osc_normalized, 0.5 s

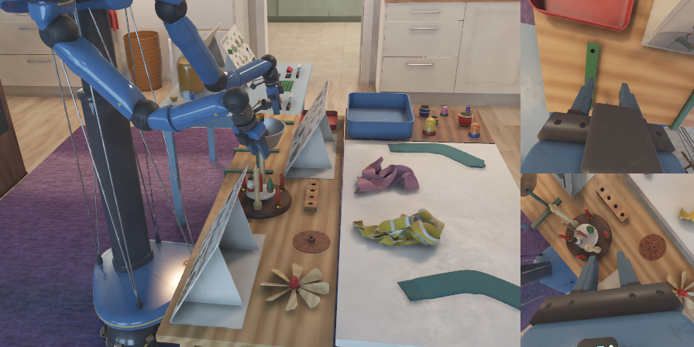R 614 92 269, -4 43 -90, 100 7 0, 35. L 109 732 85, 14 8 -99, 55 -83 1, 48. Base. Camera 1662 -981 999, -62 63 -47, 73 69 -4

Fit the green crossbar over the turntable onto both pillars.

[0.000, 0.000, 0.000, 0.000, 0.000, 0.000, 0.25, -0.208, 0.124, -0.256, -0.003, 0.022, -0.002, -0.02, 0.000, 0.000, 0.000]
